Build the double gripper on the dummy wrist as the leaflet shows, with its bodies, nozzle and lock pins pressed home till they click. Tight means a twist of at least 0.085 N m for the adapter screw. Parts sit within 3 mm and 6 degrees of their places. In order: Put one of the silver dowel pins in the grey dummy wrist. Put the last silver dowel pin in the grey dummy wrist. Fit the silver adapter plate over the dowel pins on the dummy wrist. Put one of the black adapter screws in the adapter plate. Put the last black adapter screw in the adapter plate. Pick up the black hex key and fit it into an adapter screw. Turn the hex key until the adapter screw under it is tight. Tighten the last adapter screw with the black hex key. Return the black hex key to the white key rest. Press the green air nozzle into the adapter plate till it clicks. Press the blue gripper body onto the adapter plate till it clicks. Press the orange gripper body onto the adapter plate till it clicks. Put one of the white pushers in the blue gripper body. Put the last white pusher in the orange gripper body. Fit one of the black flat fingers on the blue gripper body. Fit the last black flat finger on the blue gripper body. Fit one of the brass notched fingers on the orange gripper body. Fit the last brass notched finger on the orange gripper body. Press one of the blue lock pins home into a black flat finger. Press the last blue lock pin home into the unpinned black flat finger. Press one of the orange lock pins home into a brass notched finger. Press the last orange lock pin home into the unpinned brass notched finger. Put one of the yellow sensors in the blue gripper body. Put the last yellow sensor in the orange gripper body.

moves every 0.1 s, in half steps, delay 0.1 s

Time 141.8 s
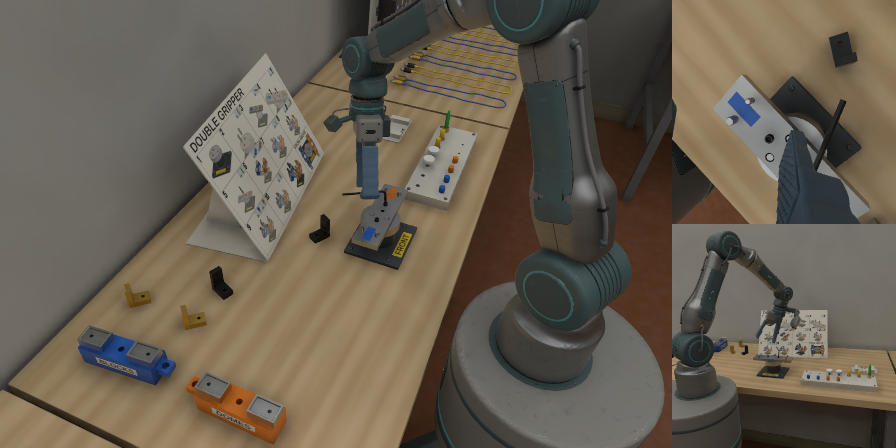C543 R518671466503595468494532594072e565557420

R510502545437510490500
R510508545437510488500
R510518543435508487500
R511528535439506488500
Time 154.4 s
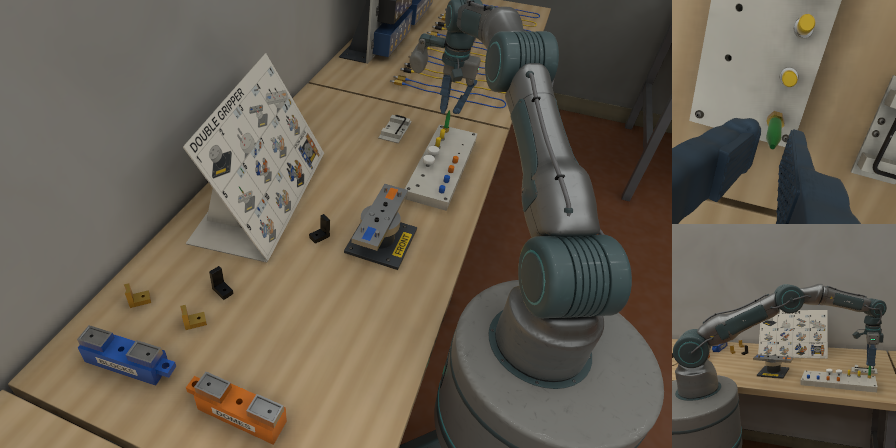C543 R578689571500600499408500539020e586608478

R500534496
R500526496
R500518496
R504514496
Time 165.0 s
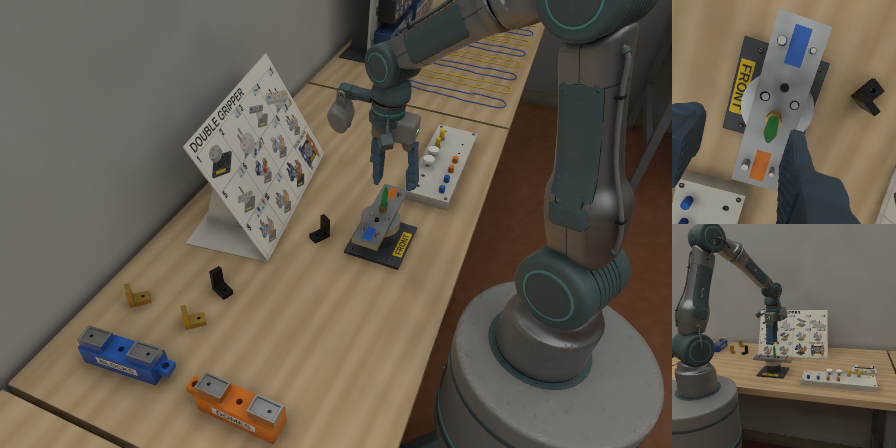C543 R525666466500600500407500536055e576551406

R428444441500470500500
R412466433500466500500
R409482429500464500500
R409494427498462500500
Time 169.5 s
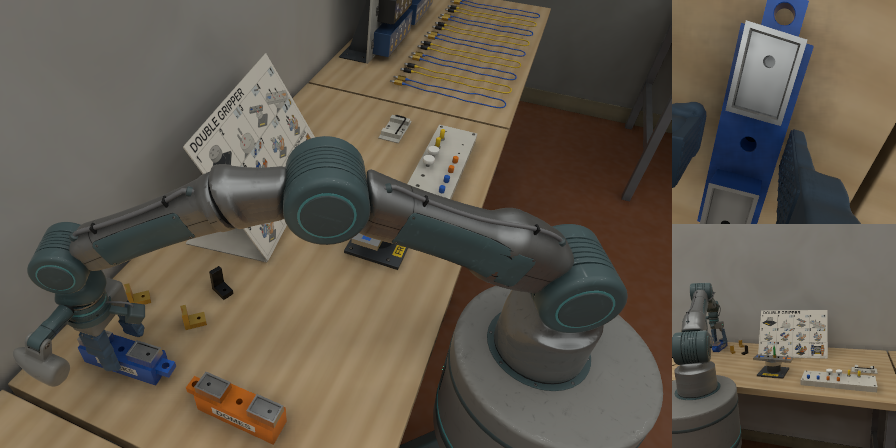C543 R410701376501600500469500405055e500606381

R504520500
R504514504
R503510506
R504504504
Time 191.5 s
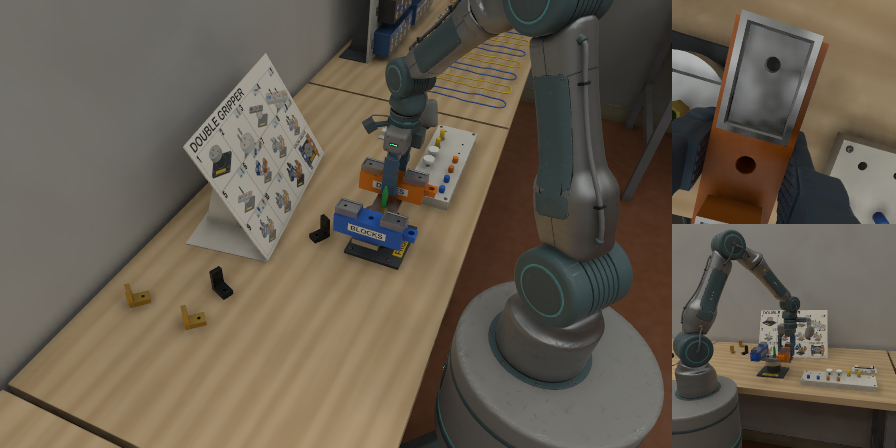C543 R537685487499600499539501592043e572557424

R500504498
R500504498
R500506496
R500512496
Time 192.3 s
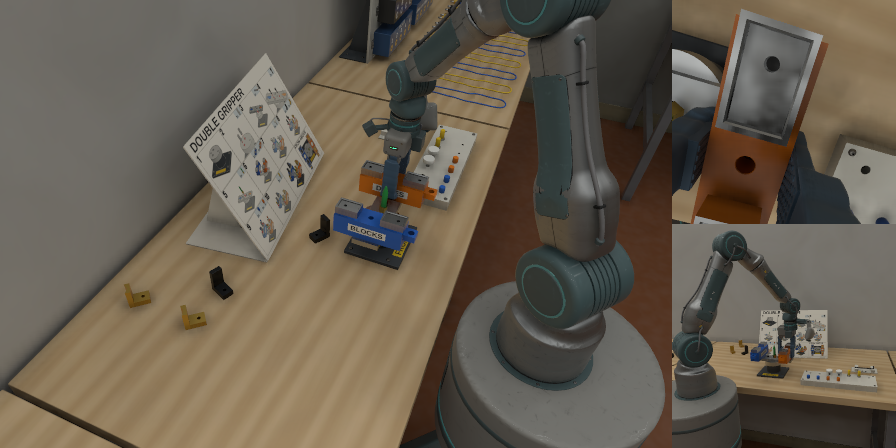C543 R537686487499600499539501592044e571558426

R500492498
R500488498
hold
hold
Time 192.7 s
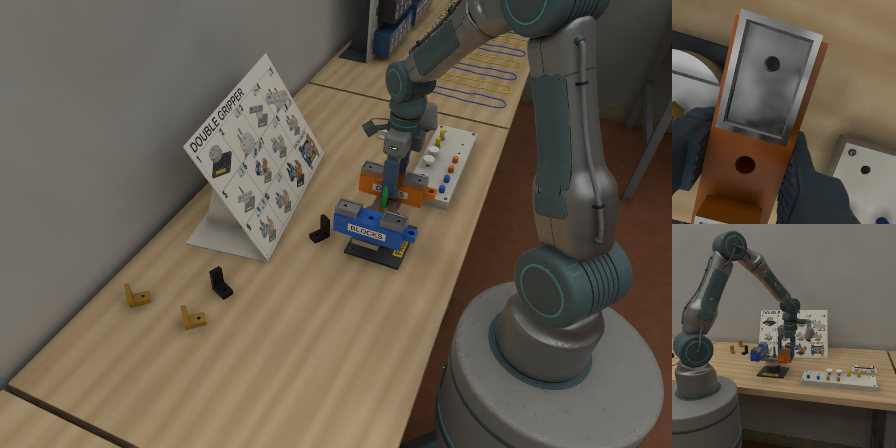C543 R537686487499600499539501592044e571558425

R500492498500500500510
R500492498500500500508
hold
R500496496
hold
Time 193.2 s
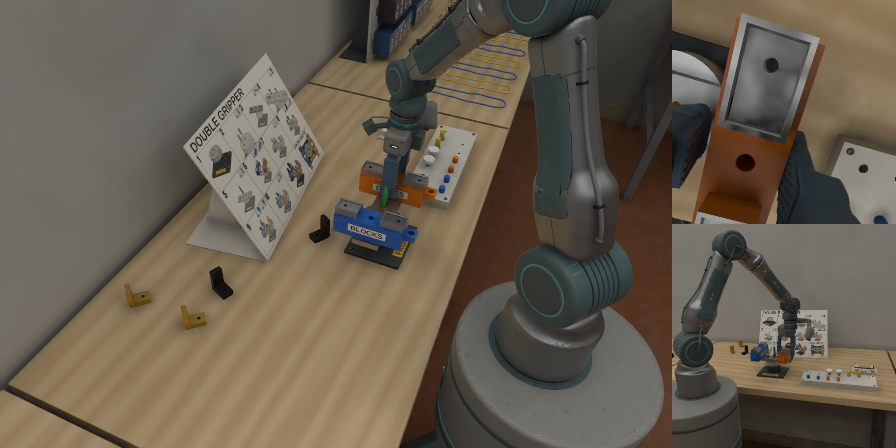C543 R537686487499600499539501592052e571558425

R502500498
R502498500
hold
hold
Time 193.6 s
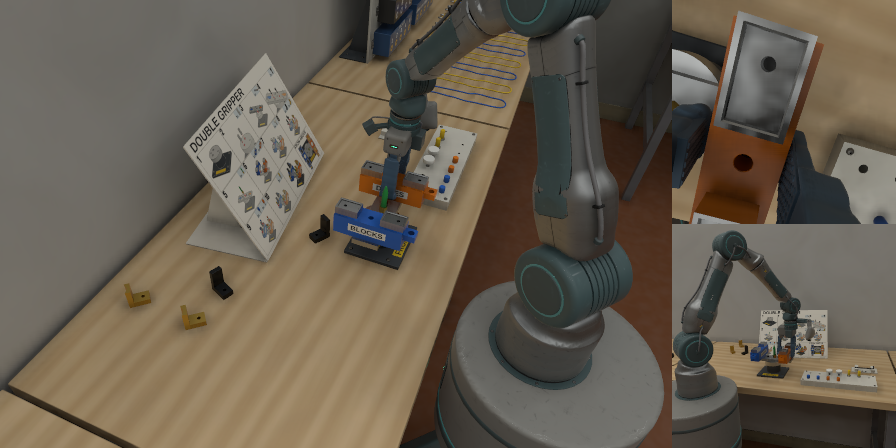C543 R537686487499600499539501592052e571558425

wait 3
R500498496
R501498494
hold
hold
R500498498
R500496498
R500488498502500500500
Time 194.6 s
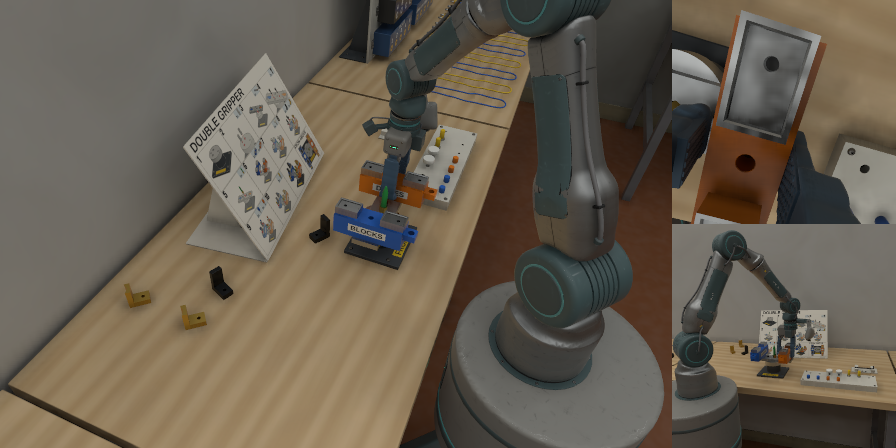C543 R537686487499600499539501592052e571558425

R500480498
R500476496
R500476496
R500474498
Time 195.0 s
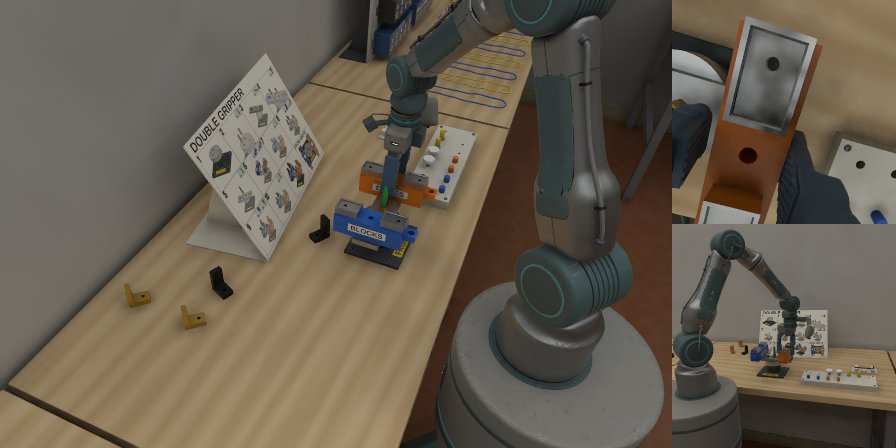C543 R537683487499600500539501592052e572557423

R500472498
R500460496
R502450498500498500500
R509442513500490500500
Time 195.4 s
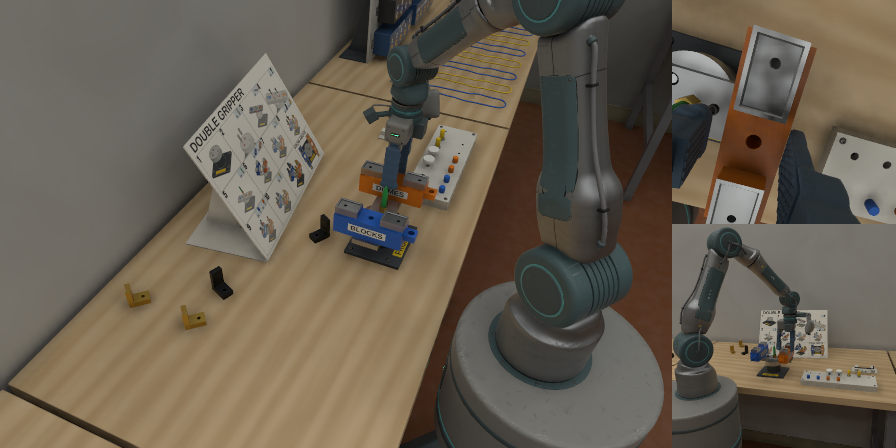C543 R537677487499600500539501592052e574555420

R519444532500478500500
R534464562500460500500
R546492585500444498500
R553516598500436498500
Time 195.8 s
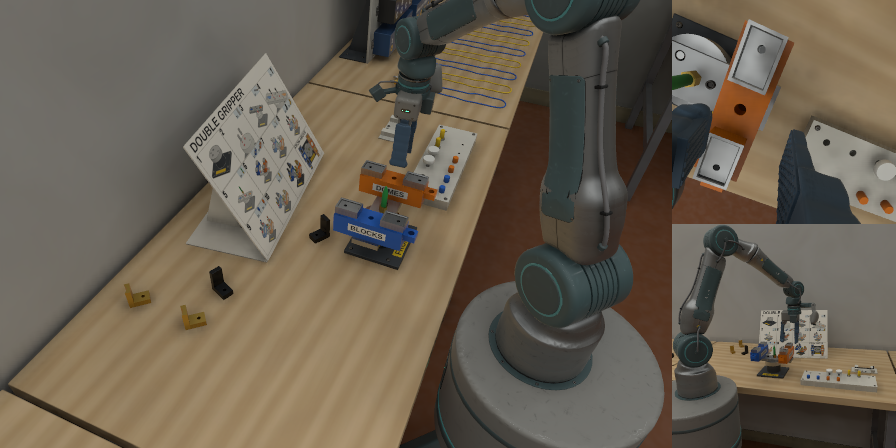C543 R542667496499600500518501598052e577556423

R555528598500434498500
R555538594502436500500
R553544592502438500500
R548550585502442500500
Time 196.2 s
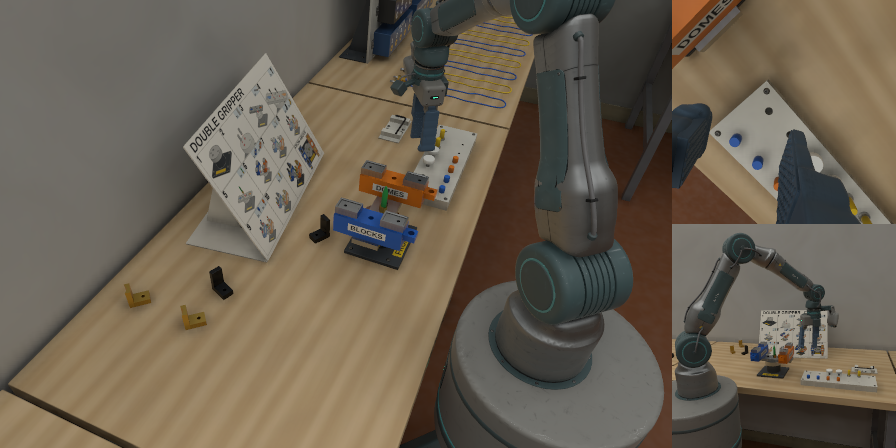C543 R552672514500600498477501597052e577562436

R543552577502448498500
R531546555504462498500
R521538534504476500500
R509520515502488500500
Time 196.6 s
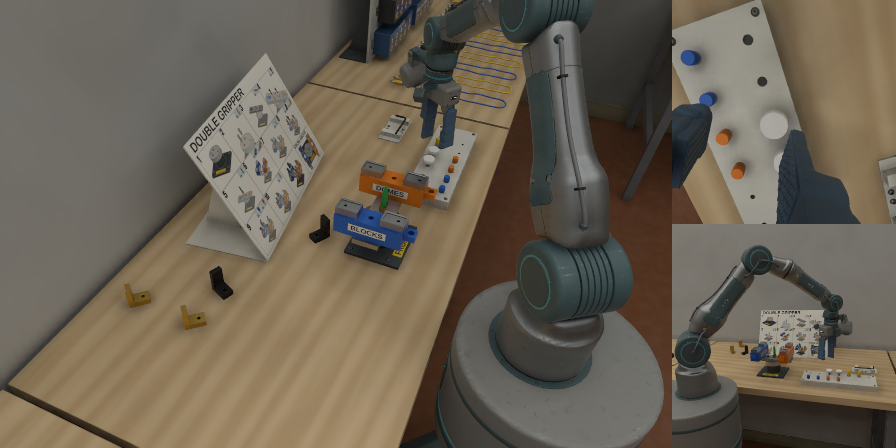C543 R560683531500600498443501582052e579572450

R504506504
hold
hold
R493512493502500500488
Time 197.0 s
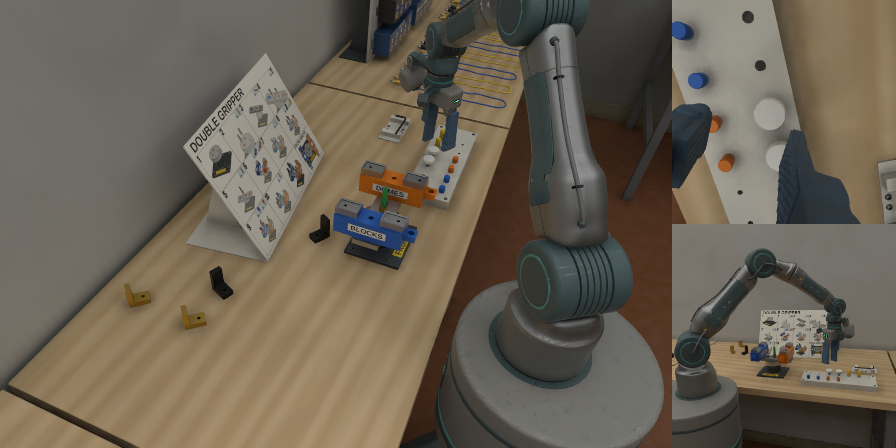C543 R561686533500600499439501579052e579574452

R487528489
R489536489
R496536496
R500534498
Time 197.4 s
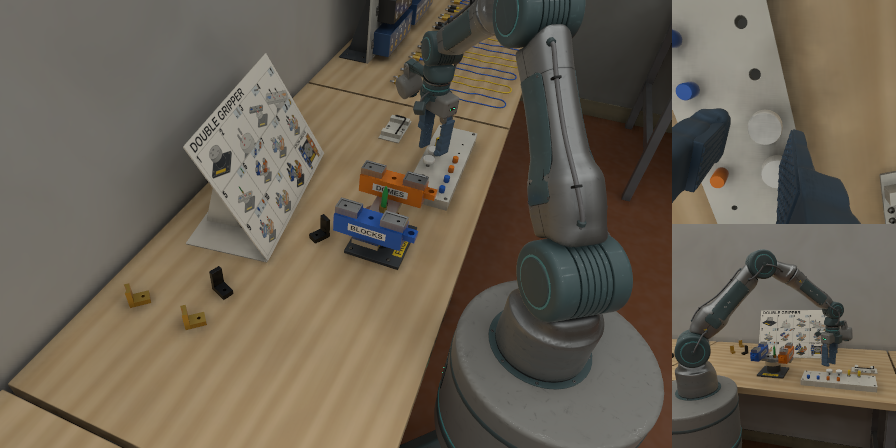C543 R560691532500600499439500579040e578575454

R500532498
R500526496
R500520496
R503514494
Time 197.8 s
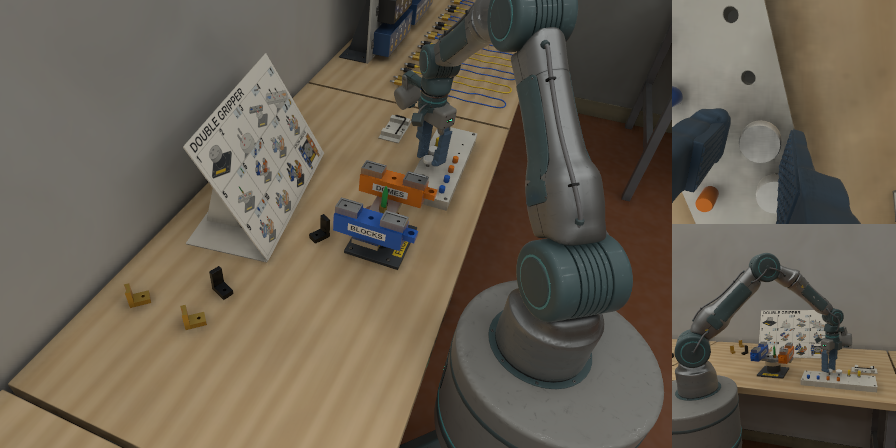C543 R560698532500600499439500579040e577578456

R505510494
R505504494
hold
hold
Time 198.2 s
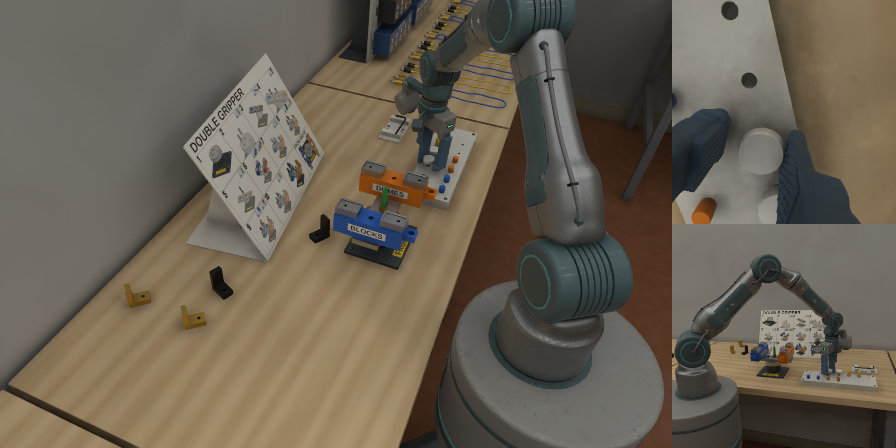C543 R560701531500600500439500579040e577579457

hold
R500498496500502500460
hold
hold
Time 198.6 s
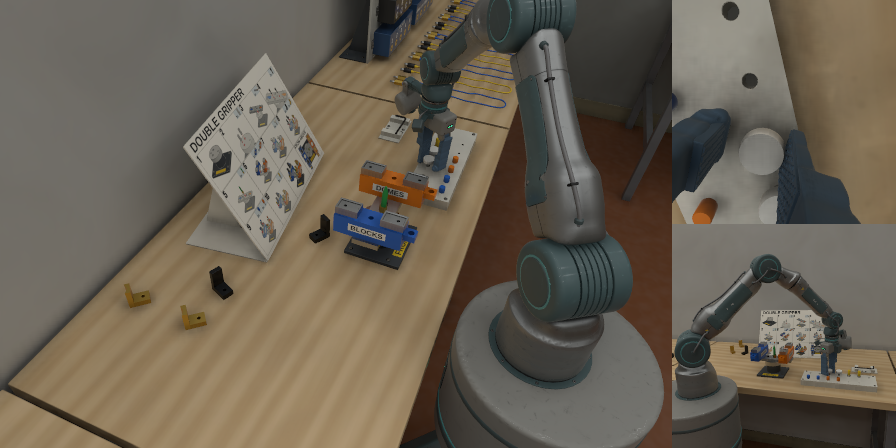C543 R560701531500600500439500580040e577579457

hold
hold
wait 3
R500488498
R500478498
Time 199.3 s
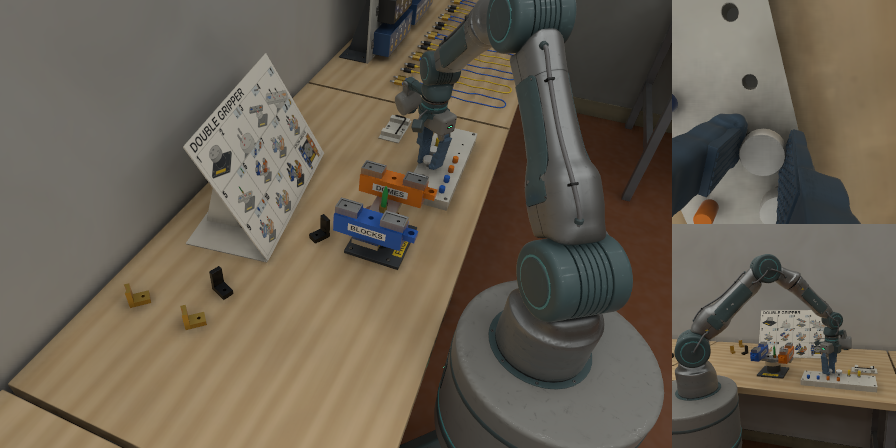C543 R560701531500600499440500580028e577579457

R500468498
R498462496
R495444485500504500500
R489424471500508500500
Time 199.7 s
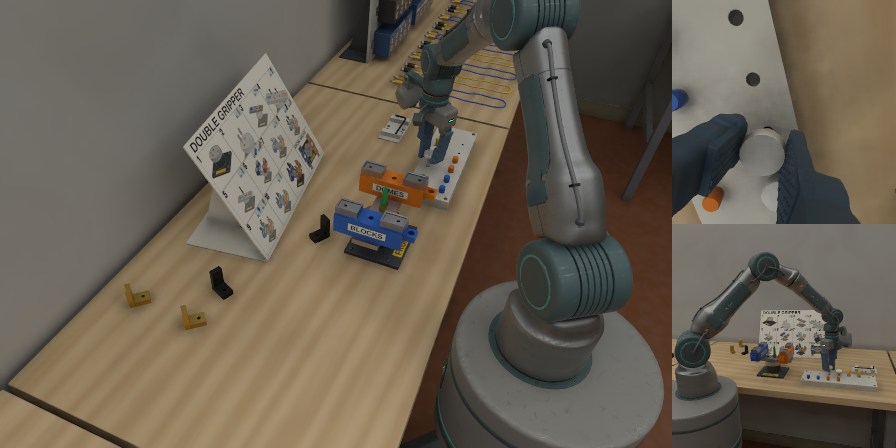C543 R560695531500600500440500580028e578575453

R477414449500516500500
R469416433498524500500
R464426420498530500500
R460434414498532500500
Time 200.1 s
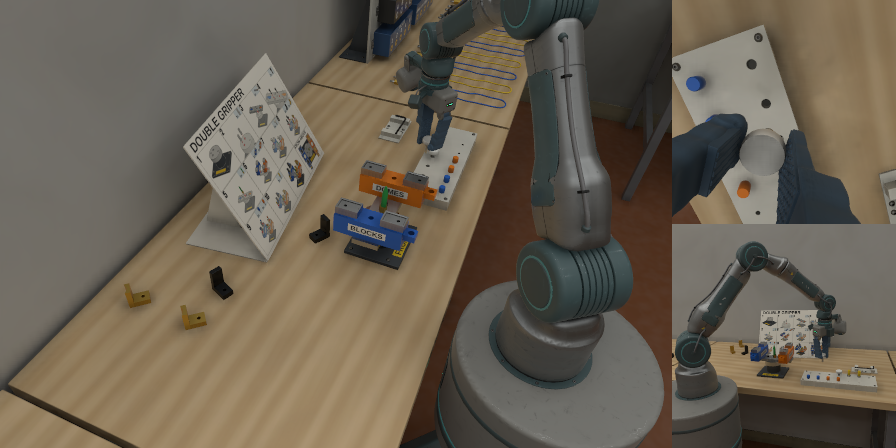C543 R556680522500600500449500586028e577567443

R457440409498534500500
R455446405498534500500
R455452403498536500500
R454456401498536500500
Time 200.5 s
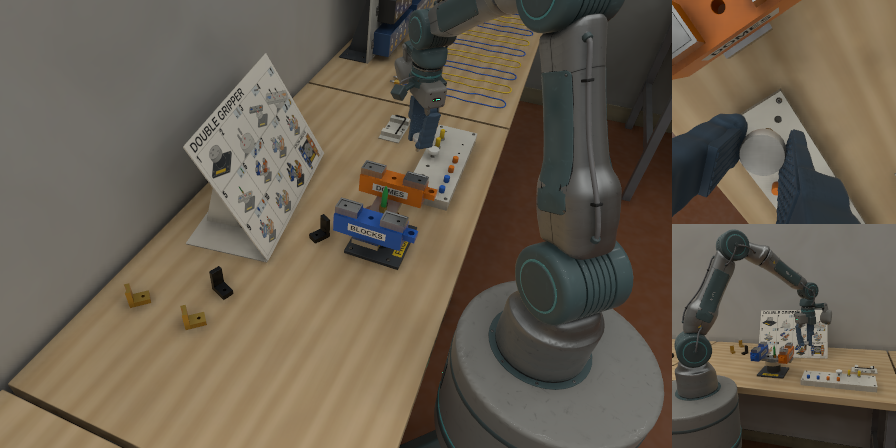C543 R547668504500600500471500596028e577557426

R454460401498538502500
R452466399498538502500
R452472397498538500500
R450480395498538500500
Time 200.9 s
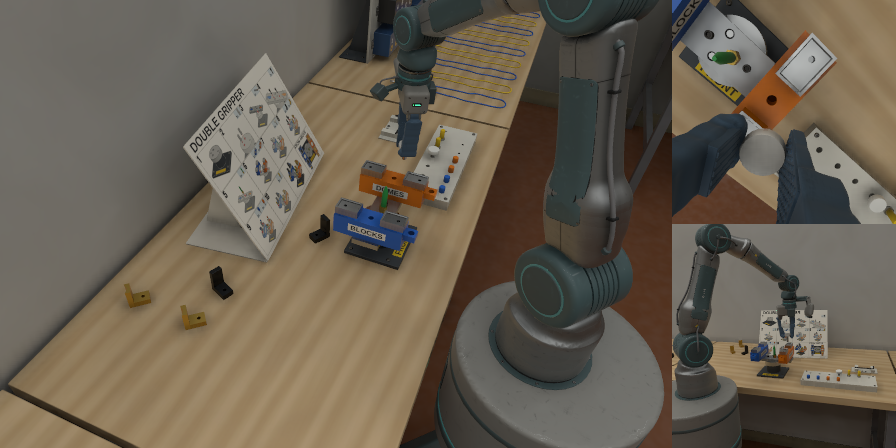C543 R538660484500600500498500600028e579551410

R450490395498538502500
R452504397498538502500
R457526407498534502500
R463546424498528500500
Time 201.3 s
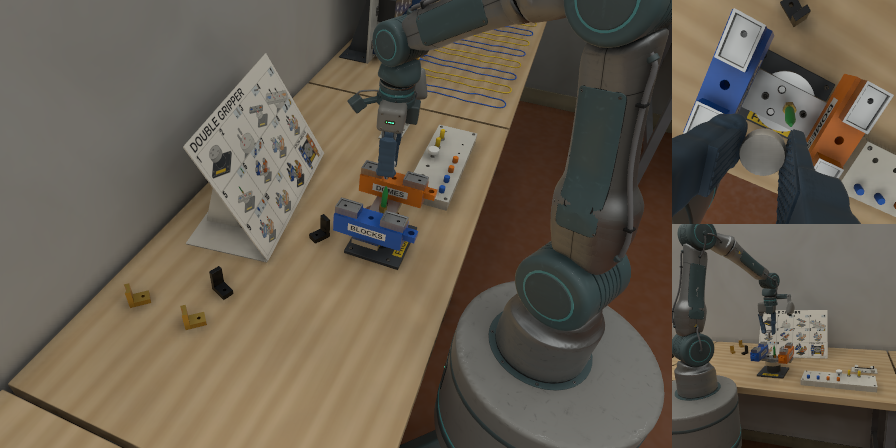C543 R526658460501600500528500596028e581549397

R476554453498518500500
R490552479498508502500
R501532494
R502510498
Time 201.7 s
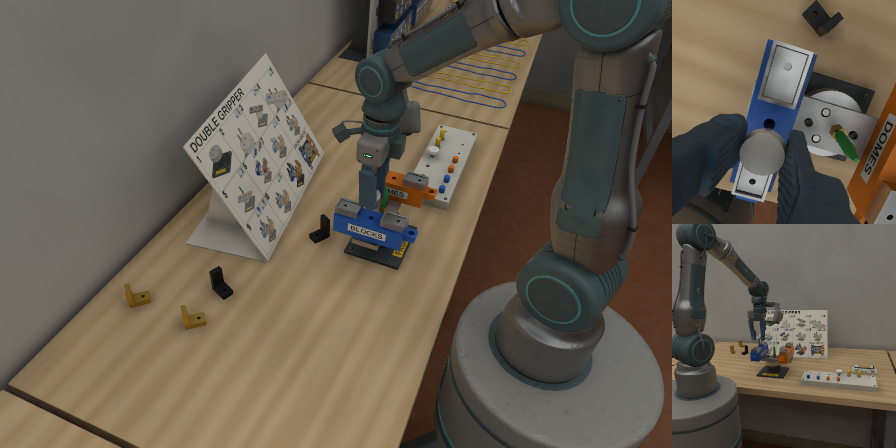C543 R522669451501600499539501592028e578549399

hold
hold
hold
hold
hold
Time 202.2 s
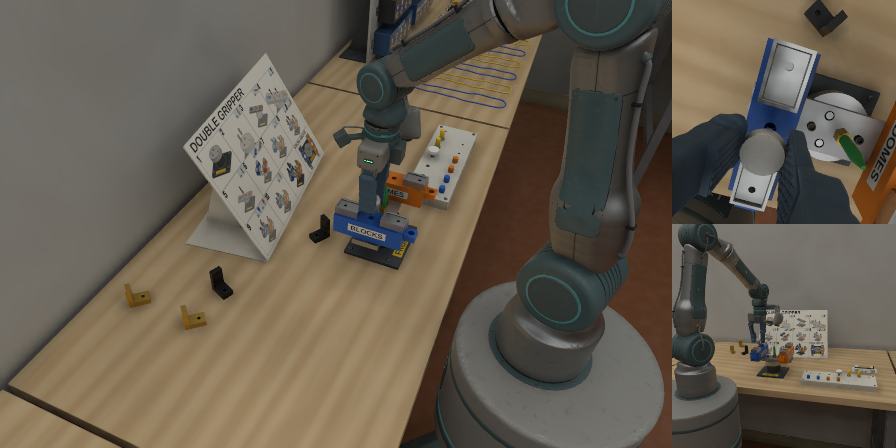C543 R522670451500600499539501592028e578549399

R502500500
hold
hold
hold
R500504498502502500500
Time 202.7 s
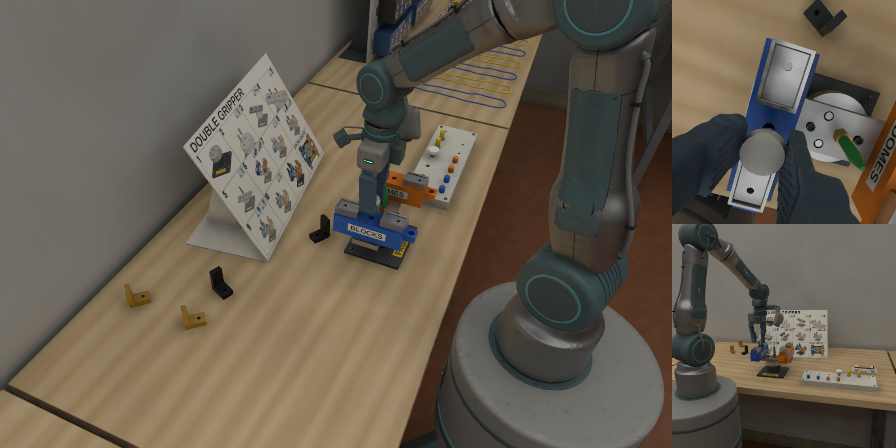C543 R522670452500600499539501592028e578549399

R502510498502502498500
R502510498
R502506500
R502504498
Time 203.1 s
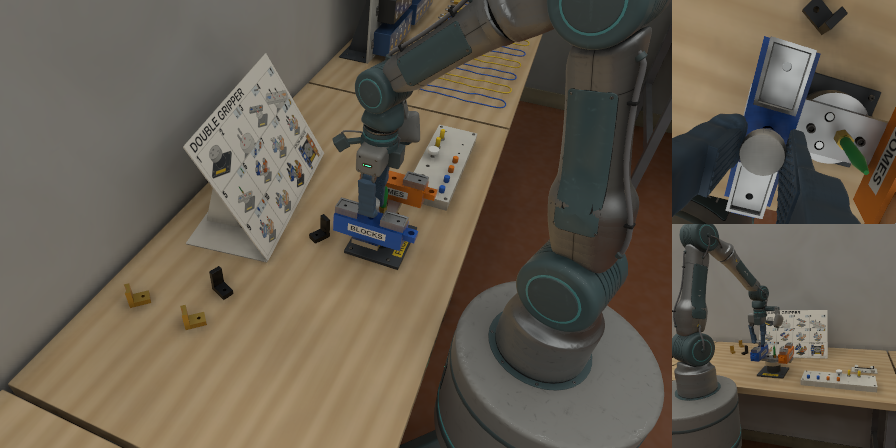C543 R522672452501600500540500592028e577550400

R502506498
hold
R500500500
hold
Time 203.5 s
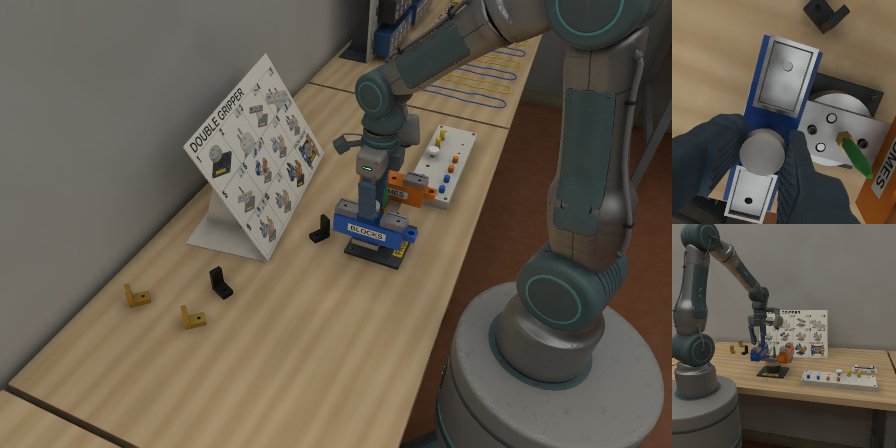C543 R522673452501600500539500592028e576550401

hold
R502504500
R502510500
R502512500
R502510498
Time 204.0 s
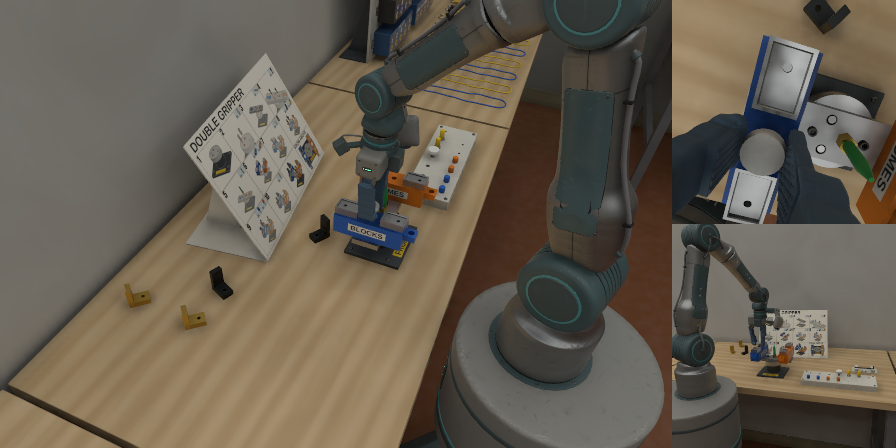C543 R522675452501600500539500592028e575550402

R502506498
hold
hold
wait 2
R502498500500500500511
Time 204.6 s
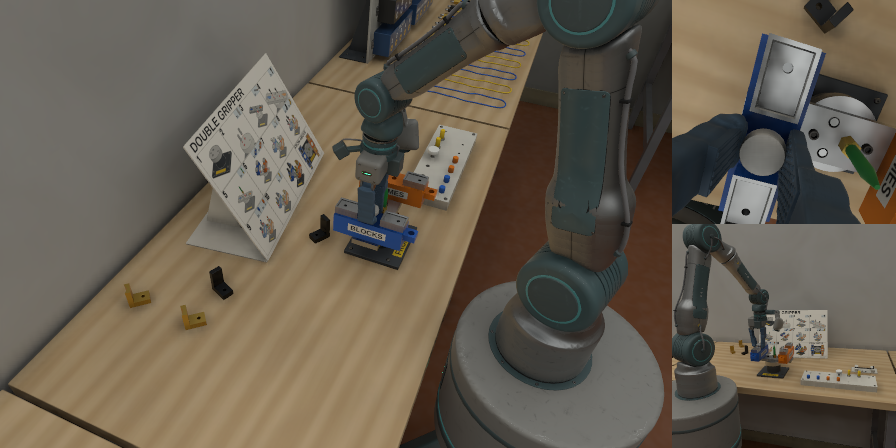C543 R522676452501600500539500592028e575550402

hold
hold
hold
hold
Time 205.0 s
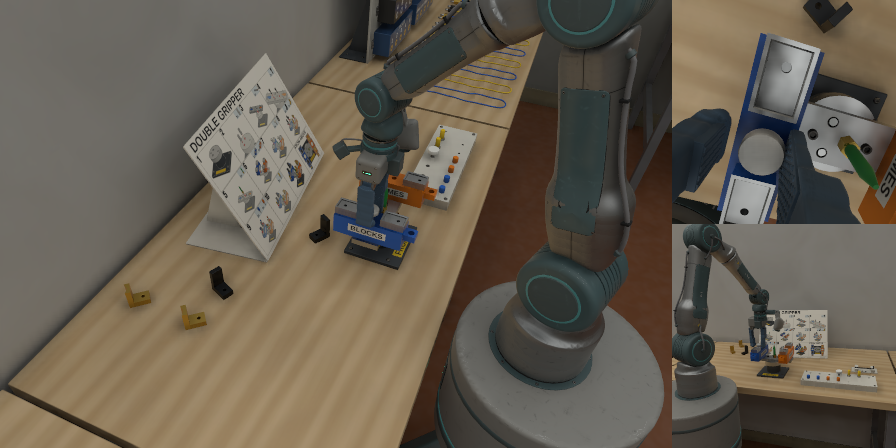C543 R522676452501600500539500592039e575550402

R502498500
hold
R502498500
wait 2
R502490498
